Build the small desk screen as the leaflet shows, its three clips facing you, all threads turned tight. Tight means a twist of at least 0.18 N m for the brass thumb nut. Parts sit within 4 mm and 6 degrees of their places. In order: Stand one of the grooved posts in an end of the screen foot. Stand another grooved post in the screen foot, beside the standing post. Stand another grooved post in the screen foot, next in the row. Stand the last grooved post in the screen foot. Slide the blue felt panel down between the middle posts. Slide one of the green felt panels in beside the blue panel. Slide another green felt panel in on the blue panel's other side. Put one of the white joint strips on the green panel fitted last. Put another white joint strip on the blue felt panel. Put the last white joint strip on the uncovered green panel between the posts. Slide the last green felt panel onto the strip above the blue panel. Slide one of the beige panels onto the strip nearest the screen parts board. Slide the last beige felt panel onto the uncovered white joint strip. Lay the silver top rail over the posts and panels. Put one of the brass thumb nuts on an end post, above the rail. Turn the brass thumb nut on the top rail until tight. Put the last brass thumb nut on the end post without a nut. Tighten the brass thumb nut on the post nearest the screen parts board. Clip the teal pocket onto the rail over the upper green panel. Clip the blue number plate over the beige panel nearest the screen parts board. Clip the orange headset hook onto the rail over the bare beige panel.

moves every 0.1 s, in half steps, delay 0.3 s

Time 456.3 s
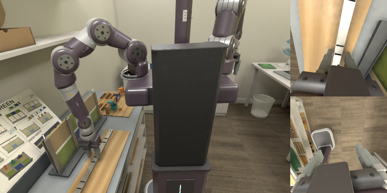C527 R621587483501600501600499499094e603468459 L425660393501600500401501515037e425534393

hold
hold
L500498500500500500480
hold
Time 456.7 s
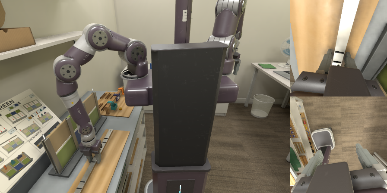C527 R621587483501600501600499499094e603468459 L425665393501600500401500515037e425539393

hold
hold
hold
hold
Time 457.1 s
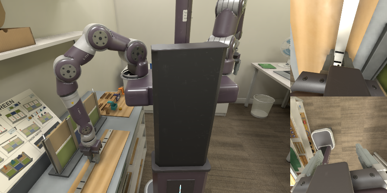C527 R621587483501600501600499499094e603468459 L425665393500600500401500515026e425539393

hold
Le512500505
L502498500
L502490502e514492507
L500478502
L497458512
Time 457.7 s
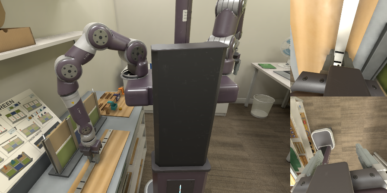C527 R621587483501600501600499499094e603468459 L425665393500600500401500515026e426539394

L496438532
L489422547
L479412557
L476406564502502500500
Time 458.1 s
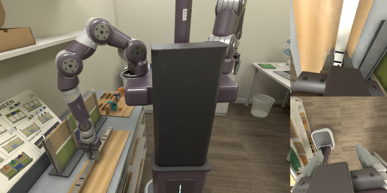C527 R621587483501600501600499499094e604467459 L425659395500600500401500515026e427534396

L476402566e512410571
Re500502498 L476398569500502500500e528408573
Re498502494 L476398571e526410569
Re498502494 L478400573502502500500e522414561
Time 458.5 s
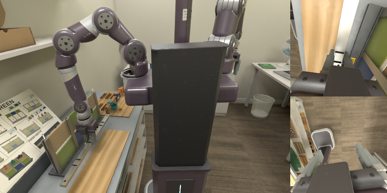C527 R621587483501600501600499499094e604467459 L420641407500600500401500515026e425517407

Re500500496 L476402571e527418555
Re500500496 L476410567e529428548
L477414561
L481428553
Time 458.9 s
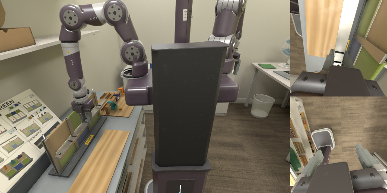C527 R622587483501600501600499499094e603468459 L415620422500600500401500515025e431497422

L486444541
L491466525
hold
hold
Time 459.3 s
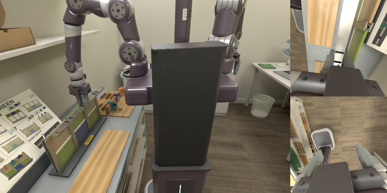C527 R621587483501600501600499499094e603468458 L411603434500600500401500516025e438483431

hold
hold
L486496497
L470496494
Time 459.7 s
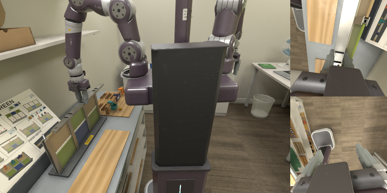C527 R621587483501600501600499499094e603468458 L410601437500600501401500516025e440481432

L451496489
L443498487
L449504489
L459508490
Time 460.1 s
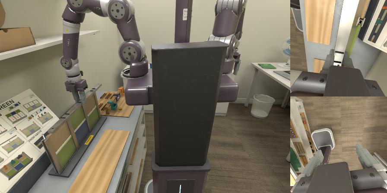C527 R622588483501600501600499499094e603468458 L404601435500600501401500516025e437482431

L480512495
L496516498
L504522500
L502526500
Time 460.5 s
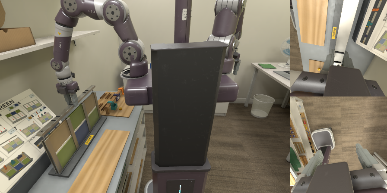C527 R621587483501600501600499499094e603468458 L395603433501600501401501516025e431487430

L502526500
L502522500
L502512498
L504504500500500500500
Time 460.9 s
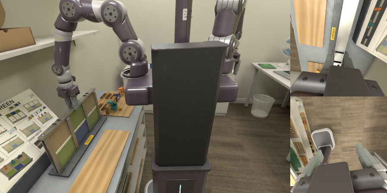C527 R621587483501600501600499499094e603468458 L395609434500600501401500516026e428491431

hold
hold
hold
hold
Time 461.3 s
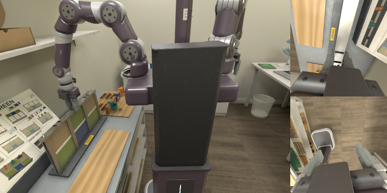C527 R622588483501600501600500499094e603468458 L396610434500600500401500516026e428492431

L502506498500500500514
hold
hold
L500498500
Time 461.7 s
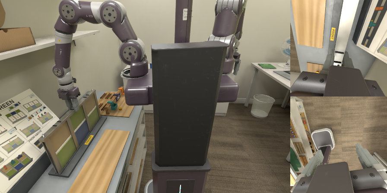C527 R622588483501600501600499499094e603468458 L396610433500600500401500516037e428492431

L502494500
L502478500
L504460502
L513442511500506500500
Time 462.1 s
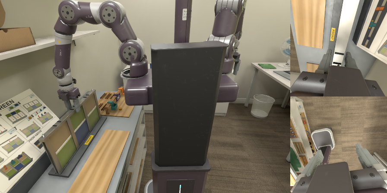C527 R621587483501600501600499499094e603468458 L395611433500600500401500516040e428492431

L526434527500514500500
L547460549500528500500
L568498572500540498500
L579532586500546498500
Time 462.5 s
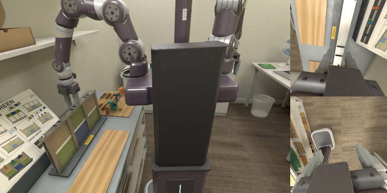C527 R621587483501600501600499499094e603468458 L398600436500600500402500521040e434484432

L581552591500550498500
L580562594502550498500
L576564594502550500500
L572566598502552500500
